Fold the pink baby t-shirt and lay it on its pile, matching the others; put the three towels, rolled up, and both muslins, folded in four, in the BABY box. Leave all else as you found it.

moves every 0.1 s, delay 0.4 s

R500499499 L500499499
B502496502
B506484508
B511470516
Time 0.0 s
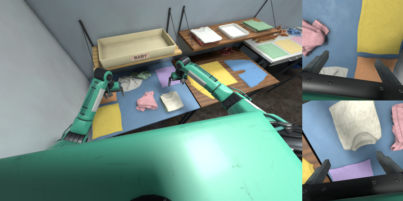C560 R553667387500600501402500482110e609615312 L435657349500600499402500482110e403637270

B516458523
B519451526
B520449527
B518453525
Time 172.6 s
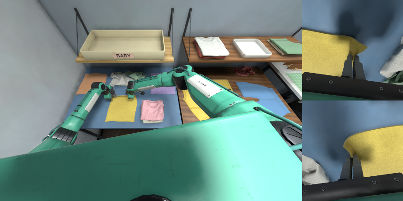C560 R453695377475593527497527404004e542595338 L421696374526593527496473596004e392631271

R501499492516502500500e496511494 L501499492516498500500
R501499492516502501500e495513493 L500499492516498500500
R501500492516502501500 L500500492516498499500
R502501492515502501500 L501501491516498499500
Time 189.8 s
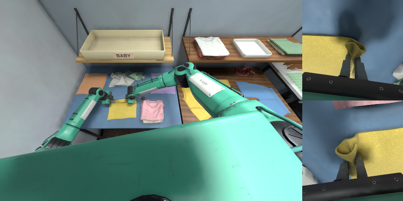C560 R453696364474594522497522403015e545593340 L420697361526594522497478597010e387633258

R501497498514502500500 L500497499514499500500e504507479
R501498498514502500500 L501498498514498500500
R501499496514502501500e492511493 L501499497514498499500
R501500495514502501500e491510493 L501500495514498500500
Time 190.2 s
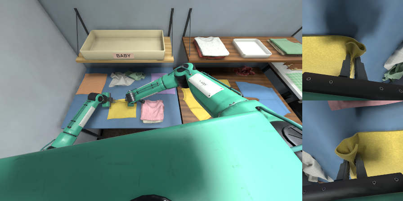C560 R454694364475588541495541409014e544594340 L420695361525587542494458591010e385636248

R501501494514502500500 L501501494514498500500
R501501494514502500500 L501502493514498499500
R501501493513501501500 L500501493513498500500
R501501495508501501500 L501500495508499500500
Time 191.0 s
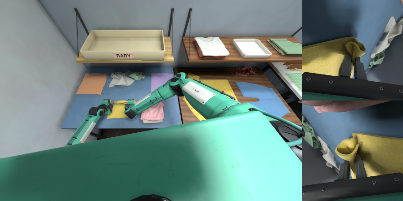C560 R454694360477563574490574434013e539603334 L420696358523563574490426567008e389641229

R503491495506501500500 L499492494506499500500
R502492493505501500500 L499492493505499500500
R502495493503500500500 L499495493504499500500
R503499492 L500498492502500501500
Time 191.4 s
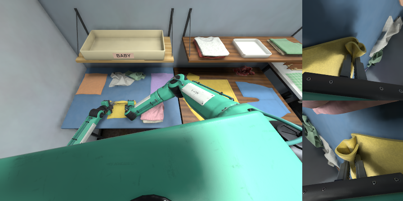C560 R454695360477561576489575435013e538604333 L420696358523562575489425565008e389641228

R503502491 L500501490500500501500
R502504489498500500500 L499503489498500500500
R502505488497500500500e498501498 L499504489497500500500
R502503493 L500503493
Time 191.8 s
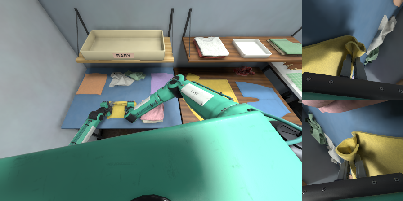C560 R454692358478556579489580440013e538605332 L420693356523556580488420559008e389641223

hold
L500500499
hold
hold
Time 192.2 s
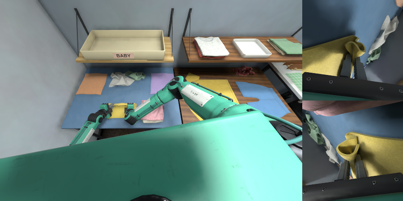C560 R454694353477558578489578439013e537606331 L420695351523558578489422561008e388640220

R502499503493500499500 L500498503494500501500
R502498507487499499500 L501498507488501501500
R502498510485499499500 L501497509485502501500e494498528
R501499509485498499500 L501498509484502501500
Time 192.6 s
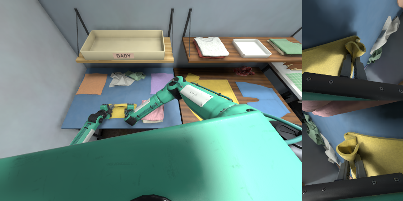C560 R454694353477558578489578439013e537606331 L420695351523558578489422562008e388640220

R500499508484498500500 L501498508484502501500
R501498508484498500500e507484510 L500499508484502501500
R502499509484498500500e505484509 L500500508484502500500
R501501509483498500500e503486507 L501501509483502500500
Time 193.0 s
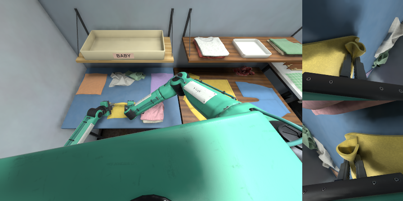C560 R454694356477571566491566426013e540602334 L420695354524571566491434574008e387639227

R501503510483498500500 L501502509483502501500
R502503510483498499497 L501502509483502501500
R502503509483498500500 L501503507483502501500
R501502508483498500500 L501502507483502500500
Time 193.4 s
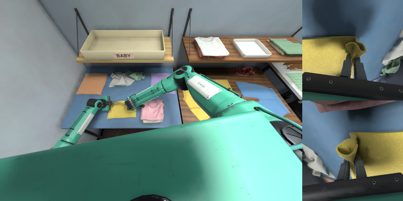C560 R454694360475585547494547412013e544596339 L420695358526585547494453588008e385637240

R501502506484498500500 L501502505484502500500
R500502505485498500500 L500501505485502501500
R501502504486498500500 L500502504486502501500
R501501503487498500500 L501501503486502500500
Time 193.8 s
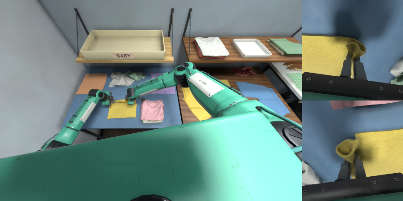C560 R454696364475594522497522403011e544592340 L420697361526594523497477597008e387634256

R501501502487498500500 L501501502487501500500
R501501502488498501500 L501501502488501501500
R501500500493499501500 L501500500492501501500
hold
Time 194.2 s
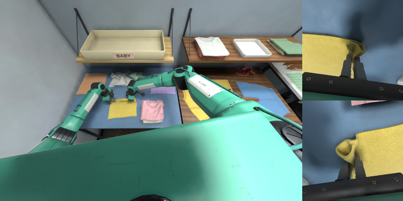C560 R454697367474597500500500400011e543596338 L420699364526596501500499600007e392630271

hold
hold
hold
hold
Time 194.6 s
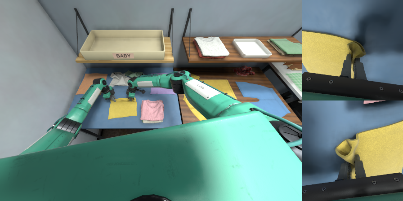C560 R453698368474595486502486401011e539600335 L420699364526596486502514599007e396626281

R501499500500500500539 L501499500500500500540
L501499500500500500540
L501498499500500500530
L501498499
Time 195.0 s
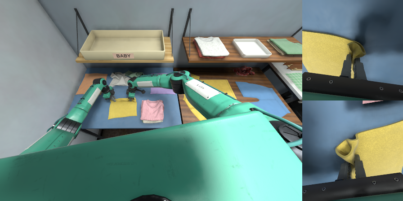C560 R453698368474596486502486401011e539600335 L420699364526596486502514599007e396626281

hold
hold
R501498499
R501497500 L502498500
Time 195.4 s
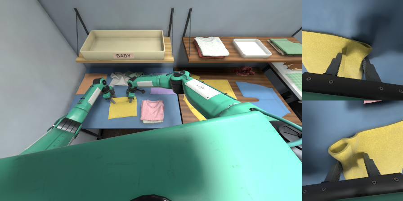C560 R453698368474596486502486401050e539600335 L420699364526596486502514599050e397626281

L501497501
R502497501 L501496501
R502494502 L500494501501500500500
R503489503502500499500e499491505 L500489502502500501500
R504486503503500498500e501486508 L498486503503500502500
R505484503504501497500e503486508 L497484503504500503500
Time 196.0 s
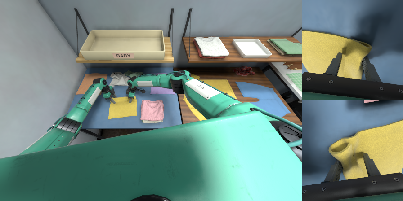C560 R453698368474596486502486401050e539600335 L420699365526596486502514599050e397626282

R507486501504501497500 L496486501504500503500
R509489499504500497500 L494490499503499503500
R511493496503500497500 L493493496503499503500
R512495492503500496500 L491494493504500504500
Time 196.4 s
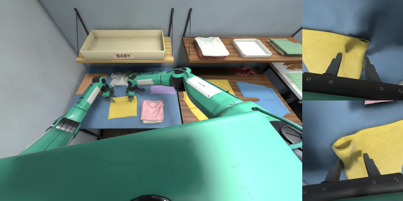C560 R454694370475596489502489401050e540596337 L420695366524596489502511599050e395626281

R514496489504500496500 L488495489504500504500
R515496487504500496500 L487496486504500504500
R513497488503500497500 L489497489503500503500
R507498494
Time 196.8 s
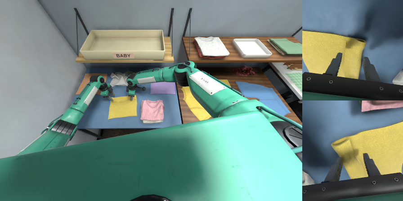C560 R457689370480598494500494400050e544591341 L417690366520598494501506600050e391626278

R502499498500500499500 L500499499
hold
hold
hold
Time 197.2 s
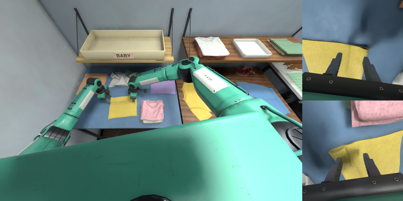C560 R463688365485599500500500400050e548586343 L412689362515599500500500600050e386626271

hold
L501498498
hold
hold
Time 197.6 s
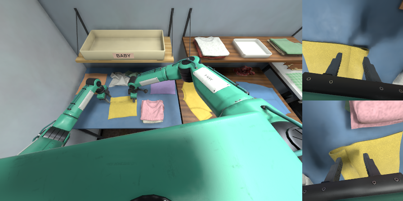C560 R463688365486599500500500400050e548586343 L411689362514599500501500600050e385626270

R501499498
L501499499
R501499502500499500518 L501500500500499501518
R499503515499495499500 L502504505498497502500
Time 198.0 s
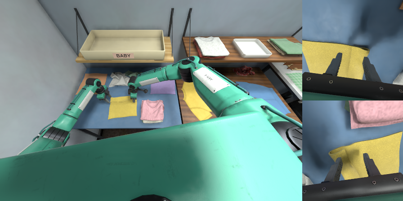C560 R463688365486599500500500400050e548586343 L411689361514599500501500600050e385626270

R497508526497491498500 L503508511496496503500
R498510525497491498500e476514489 L503510511496496502500
R499511518499493499500e477512490 L502511508497497502500
R500510509500496500500 L502511503
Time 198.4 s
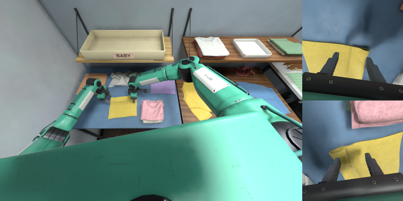C560 R463688366487599500502500400068e548586343 L411690362514599499499501600068e385626271

R500511501 L502511499
R501512499 L501512498
R501512499 L501512499
R501507499 L501507499
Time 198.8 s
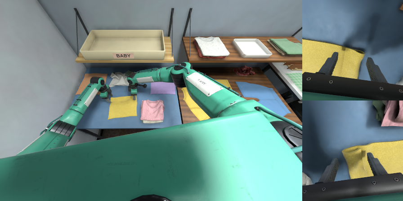C560 R462693375490599494514496401068e539592339 L412695366511599495494506600068e391626277

hold
hold
L501499499
R501499499500500500495 L501499500500499500495
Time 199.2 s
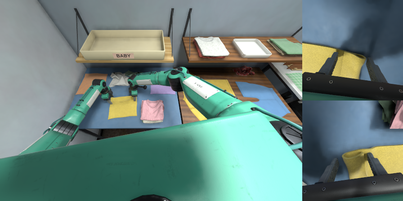C560 R462699376489599494514496401068e536596336 L412700366511599495494506600068e393626278

R501499499
R501499499500500500495 L501498499500500500495
L501498499
R501498498501500500495 L501498499500500500495
hold
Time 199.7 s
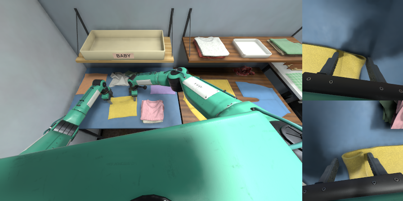C560 R462699376489599494514496401063e536597336 L412701366511599495494506600063e393627278

R502499499500500500495 L501499499501500500495
R502499500
R501499499500500500495 L500499499500500500495
hold
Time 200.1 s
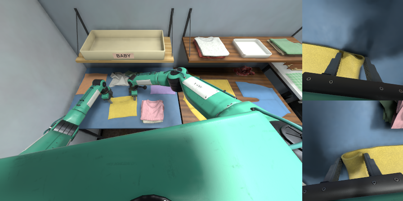C560 R462699376490599495514496401053e536596336 L412700366511599495493506600053e394626278

R501498499500500500495 L501498499500500500495
R501498499
R501499499500500500495 L501499499500500501495
hold
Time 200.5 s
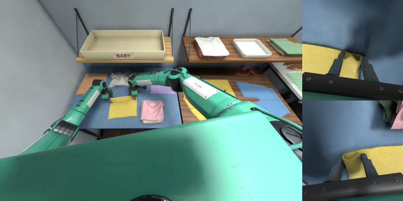C560 R462699376490599495514496401043e536596336 L412701366511599495494506600043e393627278

R501499499500500501495 L501499499500500500495
hold
R502498499500500500495 L501499499500500500495
hold
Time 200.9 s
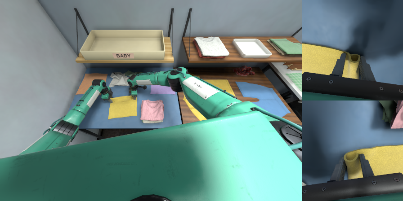C560 R462699376490599495514496401033e535596336 L412701366511599495494506600033e393627278

R501499499500500500497 L501498500500500500497
hold
hold
hold
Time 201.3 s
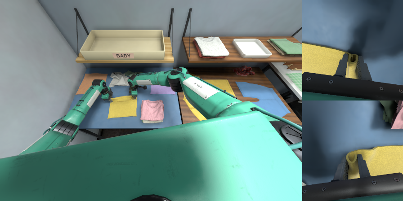C560 R462699376489599494514496401023e536597336 L412701366511599495493506600023e393627278

hold
hold
hold
R501498499
L501498499
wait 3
R502498499501500500495 L501499499500500500495
hold
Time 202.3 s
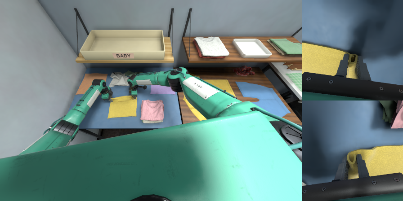C560 R462699376489599494514496401020e536597336 L412700366511599495494506600020e393626278

L501498499500500500495
R501499499500500500495
L501499499500500500497
R501499498500500500497
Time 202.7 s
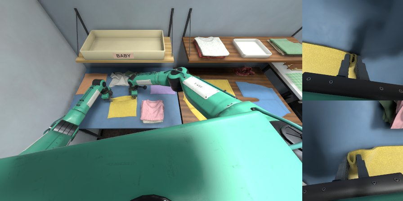C560 R462699376490599495514497401015e536596336 L412700366511599495494506600015e393626278

L501499499500500501497
R501499499500500500497
hold
hold
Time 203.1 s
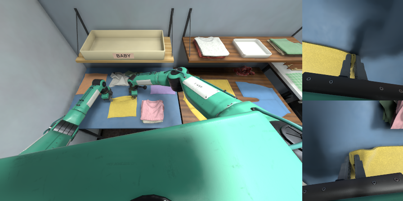C560 R462699376490599495514496401006e536596336 L412700366511599495494506600010e393626278

L501499499501500500497
L501499499501500500504
R501498499500500500504
hold
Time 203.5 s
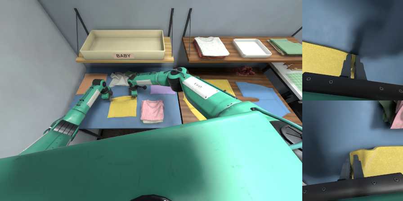C560 R462699376490599495514496401005e536596336 L412700366510599495493506600007e393626278

hold
hold
hold
hold
R502497498504501500500 L501497500504501500500
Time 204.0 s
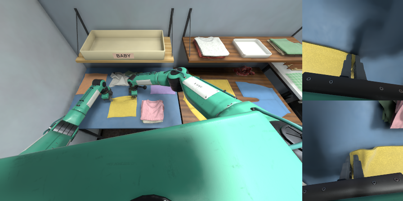C560 R462699376490599495514496401005e536596336 L412700366510599495493505600007e393627278

R502494498509502500500 L501494501509501500500
R502493497511503500500 L500492500511501500500
R502493495511503501500e505485508 L500492500512501500500
R502493496512503501500 L500493500512501500500
R502493496512503500500 L501493501513501500500
R502494495513503500500 L500493501514501501500
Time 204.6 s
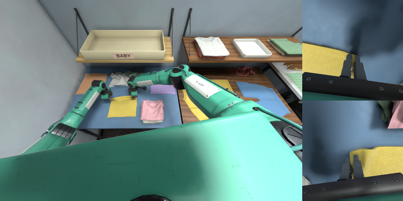C560 R462697375490599503512505401005e538594338 L412699366510599503494497600007e391628275

R502493495514503501500e500495503 L500492500515501501500
R502492493515503501500e505504500 L500492499516501500500
R502492494516503501500 L501492499516501500500
R501494494516503501500 L501493500516501501500
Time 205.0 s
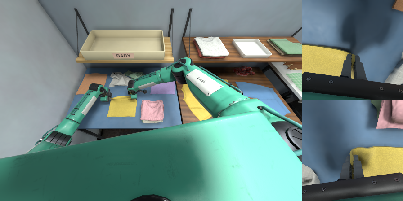C560 R462695374490597522507522403005e540587341 L412696367510597522496479598007e387630266

R501496494515503501500 L501496500516500501500
R501497494515502501500e498513495 L500498499515500500500
R501499495514502501500e502519493 L500499497515500500500
R502500496514503502500e499520492 L500499496514499500500
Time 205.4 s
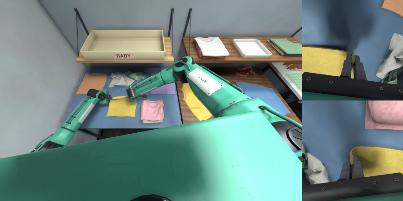C560 R462692372490590543503544410005e542586342 L411693367510590543497457590007e383632255

R502501495514502502500 L501500496514499500500
R501500495512501501500 L501501496512500500500
R501501495510501501500e497516491 L501501495510500500500
R501502494509501500500e500519490 L501502494508499500500
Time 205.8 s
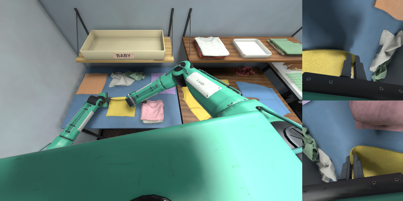C560 R463691369491578561499562421005e541591340 L411692367510578562497438578007e382634245

R502503493507501500500e500518491 L501503493507499500500
R501504492505500500500 L501504493506500500500
R500505492504500500500 L500504493504500500500
R500503494 L500503495
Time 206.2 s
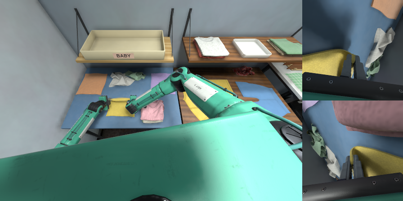C560 R463692368491567574496574433005e540597337 L411694365510567574496426567007e384637237

hold
L501499499501500501500
hold
hold
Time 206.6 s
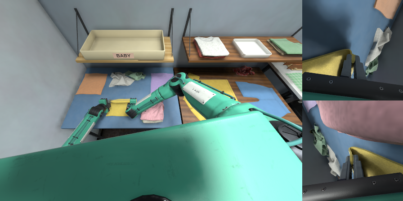C560 R462694365491561578496578438005e539603334 L411695362510561578495422562007e386639231

hold
hold
R502500500 L501499500
L501500501
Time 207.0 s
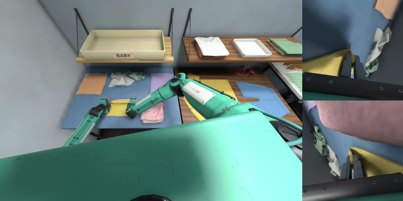C560 R462694365491561578496578438005e539603334 L411695362510561579496421561007e387639231

R502500500
hold
L501498499
hold
R501500498499500500500 L501499498498500500500
R501501495496500500500 L501501495495500500500
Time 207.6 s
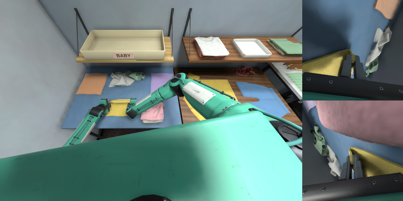C560 R463695365491562578496578438005e539603334 L411696363510561579496421561007e387639231

R501501493493500500500 L500502493493500500500
R501502492492500500500 L500501492492500500500
R501501494494500501500 L501500494494500500500
R501500497
hold
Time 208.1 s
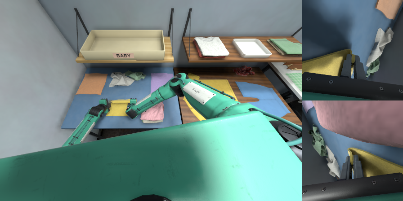C560 R463695364491564577496577436005e540603334 L411696362510564576496423564007e386639232

R501499499
hold
R501498498499500500514 L501499498499500500514
R501498495498499500513 L501498495498500500511
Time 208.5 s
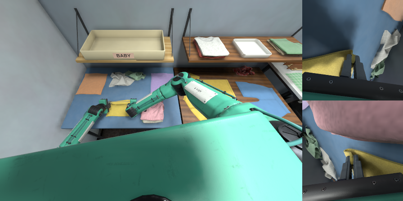C560 R463696362491570571496571430005e542603335 L411697359510570571496429570007e384637233

R501497493497499500500 L501497493497500500500e499499499
R501497492496500500500 L501497492496501501500
R501498492496500500500 L501497492496501501500
R501498492495500500500 L501498491495500500500
R501498491494500500500 L502499490494500500500
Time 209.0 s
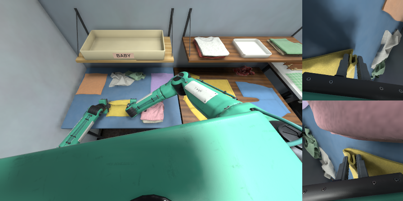C560 R463696361490571570496570428018e542602335 L411697359510571570496430571018e383637232

R501499490493500500500 L501498491493500500500
R501499491494500500500e501495503 L500498492494500500500
hold
R501499499499500500500
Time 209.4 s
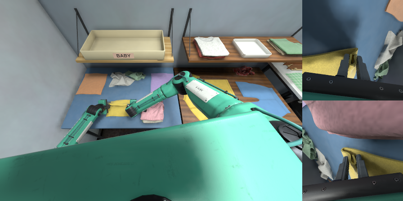C560 R463695358490575565497565424018e544602336 L411696355510575565497435576018e381636232

hold
R501499500
hold
R501499499500500500495 L501499499500500500495
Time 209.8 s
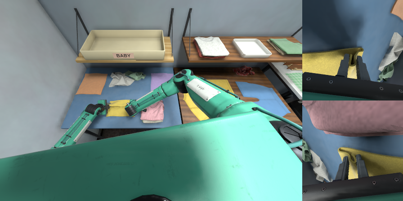C560 R463695355490580559496559419018e544600337 L411696352510580559497441581018e379634232

hold
R501499499500500500496 L501499499500500500496
hold
R501499499500500500497 L501499500500500500497
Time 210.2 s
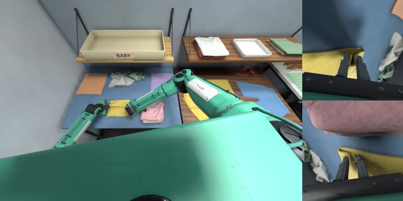C560 R463695355490581559497559419018e544600337 L411696352510580559497441581017e379634232

hold
hold
hold
R501499500501500500497 L501499499500500500497
